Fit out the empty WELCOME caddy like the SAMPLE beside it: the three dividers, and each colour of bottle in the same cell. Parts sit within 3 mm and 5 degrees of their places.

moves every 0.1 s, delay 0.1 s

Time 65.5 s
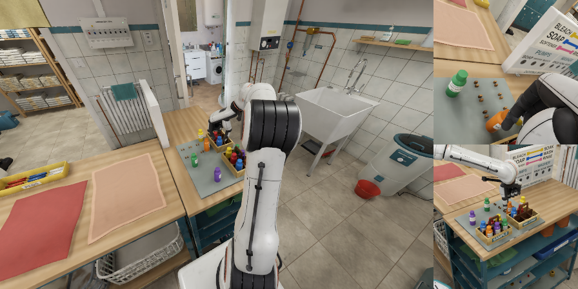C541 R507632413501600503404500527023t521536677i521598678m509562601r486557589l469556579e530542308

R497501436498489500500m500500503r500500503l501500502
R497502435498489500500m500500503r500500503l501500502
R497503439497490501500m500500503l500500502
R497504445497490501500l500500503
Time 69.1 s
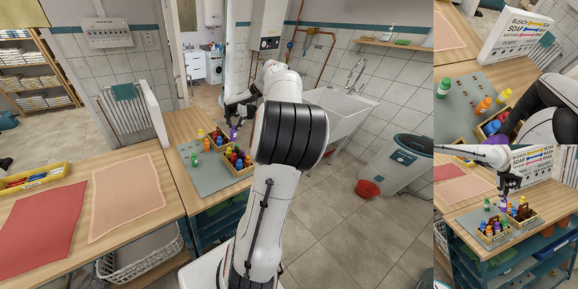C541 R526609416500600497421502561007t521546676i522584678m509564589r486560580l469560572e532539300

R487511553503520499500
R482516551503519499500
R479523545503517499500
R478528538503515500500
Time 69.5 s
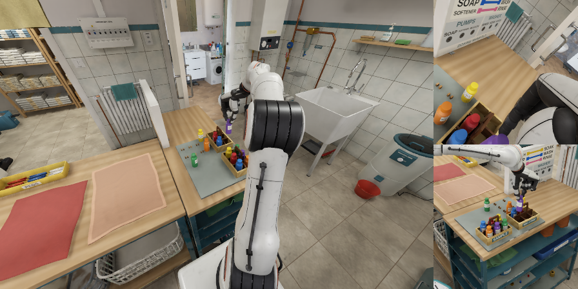C541 R520615439500600497441502581007t521546676i522584678m509564589r486560580l469560572e531544313

R484529525503510500500
R491525513503505499500
R496516504
R498507501502501500500
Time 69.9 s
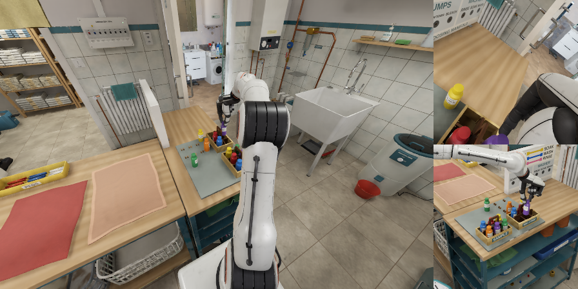C541 R514626448500600498452502588007t521546676i522584678m509564589r486560580l469560572e529549320

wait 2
R500499499
hold
R500500499
R500505499501500500500
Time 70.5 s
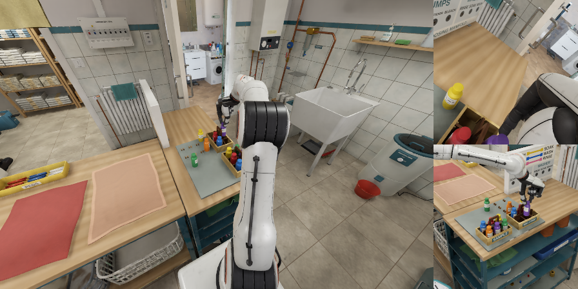C541 R514627449500600500453500588007t521546676i522584678m509564589r486560580l469560572e529549320

R499512499502500501500
R499519498
R500522498
R500521499
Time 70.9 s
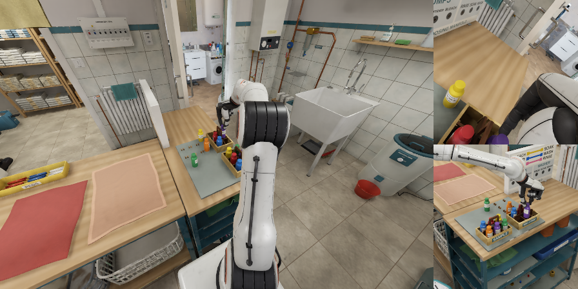C541 R513633449499600501453498588007t521546676i522584678m509564589r486560580l469560572e529549320

R501515499
R500509498
R500504499
hold
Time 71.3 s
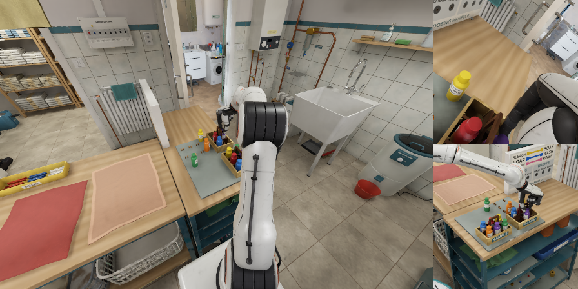C541 R513640449499600501453498588007t521546676i522584678m509564589r486560580l469560572e529550322

hold
hold
Rt502511497i501489497
R500500499t501504499i501496499
Rt500499500i500501500
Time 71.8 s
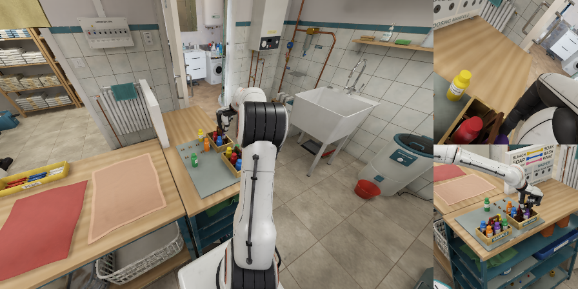C541 R513641449499600501453498588008t522545676i522585678m509564589r486560580l469560572e529550322

Rt500499500i500501500
R500499498t500498500i500502500
R500497498t500498500i500502500
R500488499t500494500i499507500m500499502r500499502l500499502
R500477499t500492500i499510499m500500503r500496504
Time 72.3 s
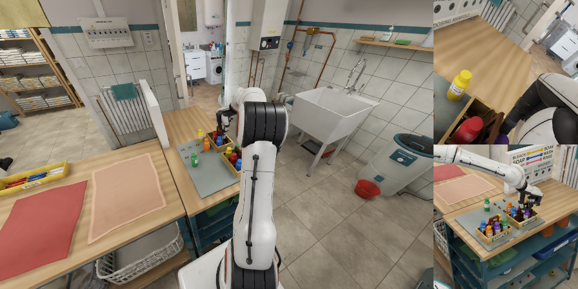C541 R513640449499600501453498588012t521542676i522587678m509564589r486560580l469560572e529549321

R498463497500502500500t500495500m500498510r500498508l501497507
R494456494500504500500i500505500m500499506r500499506l502496506
R482465485500510500500m499499510r500500505l501498507
R471483476499517499500m499500508r500500503l501499505
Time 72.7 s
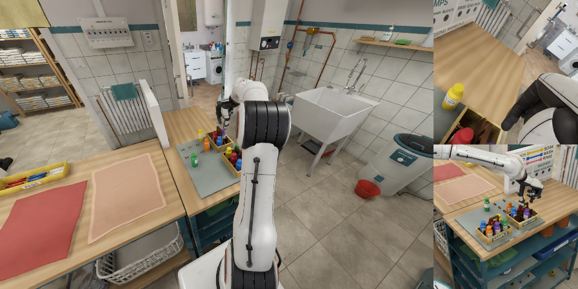C541 R512627448499600502455498589022t521536676i521597678m510562597r486557587l469556578e528547317

R467497473499519499500r500500503l500501504
R470505474499517499500r500500503l500500503
R471513475499517499500m500500502r500500503
R472519476499517499500m500500501r500500503
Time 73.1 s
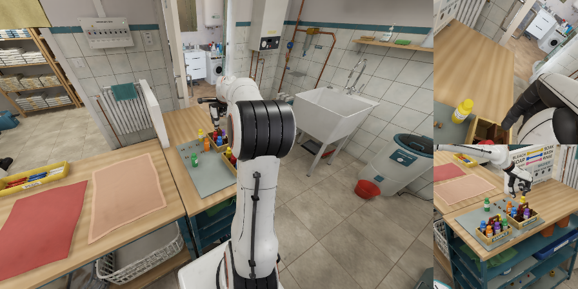C541 R500624438499600501480499598022t521536676i522598678m509562604r486557591l470556583e523541305

R475522479499515499500
R483521485499510500500
R491516492499505500500
R498508497
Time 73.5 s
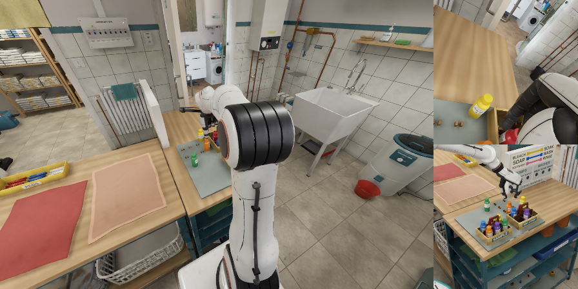C541 R489632429500600500502500600022t521536676i522598678m509562605r486557594l469556584e519539300

R500502498500500500500
hold
hold
R499507500t500503500i499496500
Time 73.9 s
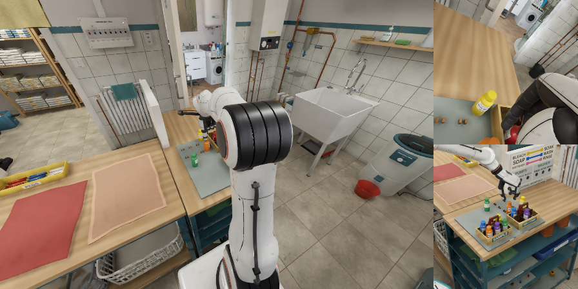C541 R489635428500600500503500600022t521536676i522598678m509562605r486557594l469556584e519540300

R498514500t500504500i499494500
R499517500t500504500
R500512500t500504500i500493499
R501508499t500503500i501493499
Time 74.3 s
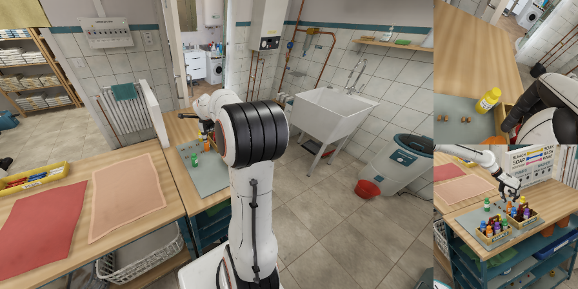C541 R488640429500600500503500600016t521540676i521594678m509562605r486557594l469556584e518540302

R501504499t500503500i501494500
Rt500503500i500496500
Rt500504500i500496500
Rt500504500i500495500
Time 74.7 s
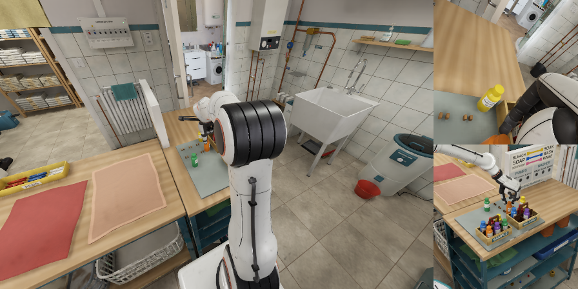C541 R488642429500600500503500600010t521543676i522587678m509562605r486557594l469556584e518541303

Rt500502499i500497499
Rt500506498i501493498m500500497r500500497l501500498
R501498498t501511497i502489496m500499495r500500496l501501496
R502490497t501513496i502489496m500500495r500500496
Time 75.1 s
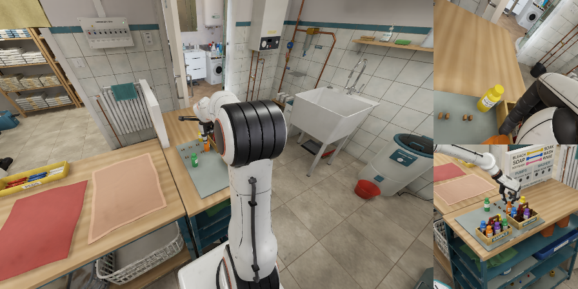C541 R488642429500600500503500600008t521544676i522584678m509562604r486557592l470556583e518540303

R505481495t502514496i502488496m500500495r500500496l501501496
R514473486500502500500t502515496i502487496m500500495r500500496l501501497
R525468477500503500500r500500496l501501497
R536467475500504500500m500500496r499501496l500501497
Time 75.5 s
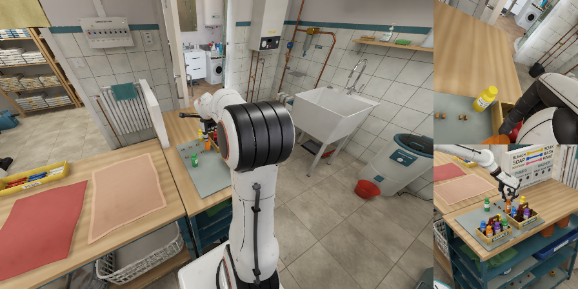C541 R491635426500600500504500600006t521545676i523584678m509562598r486557588l470557579e520539297

R543470481499505500500m500500496r499501496l500500497
R544477500499506500500m500500496r499501496l500501497
R542483519499507499500m500500496r500501496l500501497
R533493536499507499500
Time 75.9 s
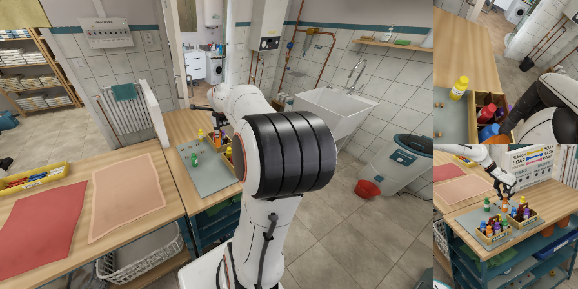C541 R508623420499600501512499599006t521545676i523584678m509562593r486558583l470558575e524536287

R522504543499506499500m500501497r500502498l500501498
R513513535
R506515521501502499500
R503510509m500501499r499502499
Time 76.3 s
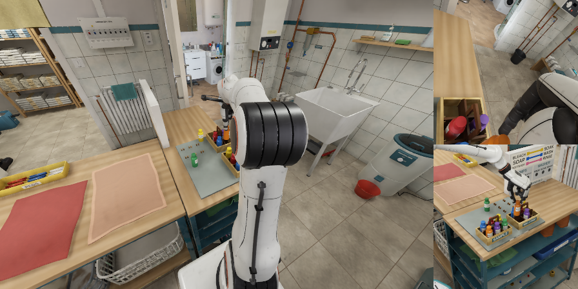C541 R518623435500600498519502598007t521546676i523584678m509563590r486560580l469559572e524540301

R501505502
hold
hold
hold
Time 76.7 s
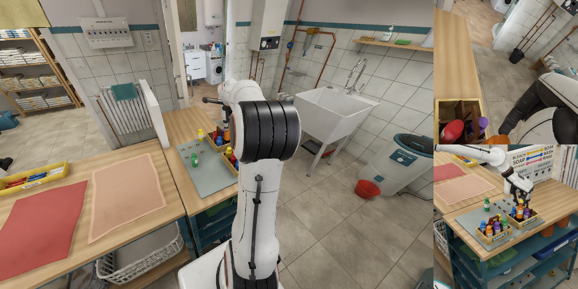C541 R519627438500600500521500598007t521546676i523584678m509564589r485561579l469560572e524541304

R499506500501500499500
R498515501501500497500
R498522500
R499523499
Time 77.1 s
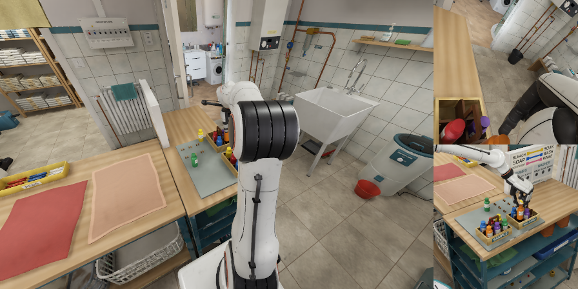C541 R519630438502600500521499598007t521546676i523584678m509564589r485561579l469560572e523541305

R501520499501500500500
R501516498
R501509499
R500504499
